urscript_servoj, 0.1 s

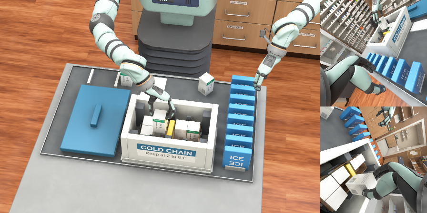R joints 88 21 -47 48 108 -78 -36, 645 27 194, 34 -1 -94, 1 100 0, 37, tips 14 14 105, 17 63 105, 3 63 105. L joints 31 98 -19 115 113 -65 26, 449 356 200, -1 0 -100, -91 42 0, 48, tips 13 -9 105, 18 -69 106, 4 -70 106. Torso joints 277. Base. Camera 1768 199 1579, -64 -10 -76, -15 99 0
servoj([1.5280, 0.3611, -0.8235, 0.8415, 1.8819, -1.3676, -0.6230]) # right
rq_move(139) # right
set_thumb([0.014, 0.014, 0.105]) # right
set_index([0.017, 0.063, 0.105]) # right
set_middle([0.003, 0.063, 0.105]) # right
servoj([0.5492, 1.7086, -0.3285, 2.0112, 1.9784, -1.1308, 0.4543]) # left
rq_move(104) # left
set_thumb([0.013, -0.009, 0.105]) # left
set_index([0.018, -0.069, 0.106]) # left
set_middle([0.004, -0.070, 0.106]) # left
set_torso([0.277])
set_base([0.000, 0.000, 0.0000])

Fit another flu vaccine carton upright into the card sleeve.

servoj([1.5285, 0.3570, -0.8215, 0.8330, 1.8830, -1.3721, -0.6484]) # right
rq_move(186) # right
set_thumb([0.015, 0.027, 0.103]) # right
set_index([0.017, 0.054, 0.103]) # right
set_middle([0.004, 0.059, 0.104]) # right
set_index([0.018, -0.070, 0.106]) # left
set_base([0.000, 0.000, -0.0001])
